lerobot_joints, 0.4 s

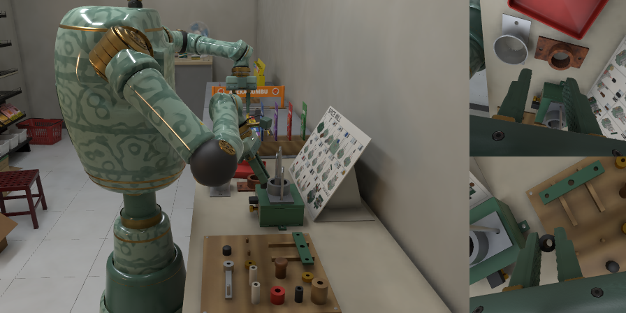R joints 48 36 -78 133 75 -137 -31, 364 -146 1011, 48 -14 -87, -27 -96 0, 16. L joints 58 83 -64 125 121 -89 -24, 332 325 1081, 0 -27 -96, 100 2 0, 36. Torso joints 454. Base. Camera 242 -1132 1431, 4 94 -34, 100 -4 0
{"right_j1.pos": 48.4, "right_j2.pos": 36.1, "right_j3.pos": -77.7, "right_j4.pos": 132.5, "right_j5.pos": 74.7, "right_j6.pos": -137.0, "right_j7.pos": -31.4, "right_grip.pos": 15, "left_j1.pos": 58.2, "left_j2.pos": 83.1, "left_j3.pos": -64.0, "left_j4.pos": 124.9, "left_j5.pos": 120.5, "left_j6.pos": -89.4, "left_j7.pos": -23.7, "left_grip.pos": 32, "t1.pos": 453.7, "forward.pos": 0.0, "left.pos": 0.0, "turn_left.pos": 0.0}

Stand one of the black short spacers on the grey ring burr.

{"right_j1.pos": 56.4, "right_j2.pos": 26.7, "right_j3.pos": -74.4, "right_j4.pos": 123.0, "right_j5.pos": 75.6, "right_j6.pos": -127.5, "right_j7.pos": -53.4, "right_grip.pos": 0, "left_j1.pos": 58.2, "left_j2.pos": 83.1, "left_j3.pos": -64.0, "left_j4.pos": 124.9, "left_j5.pos": 120.5, "left_j6.pos": -89.3, "left_j7.pos": -23.7, "left_grip.pos": 32, "t1.pos": 453.7, "forward.pos": 0.0, "left.pos": 0.0, "turn_left.pos": 0.0}
